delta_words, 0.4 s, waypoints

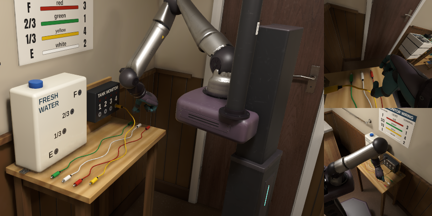R -39 525 1334, -14 94 31, 85 -4 53, 28, tips 16 17 107, 16 77 108, 6 44 74, -10 40 66, -21 39 59. Base. Camera 1420, 3 35 94, 100 -8 0

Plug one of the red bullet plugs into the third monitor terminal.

R right 17 down 31 away 7 tipaway 3 cw 24 tipleft 1 close 1t500500500i500500500m500500499r500500500l500500499
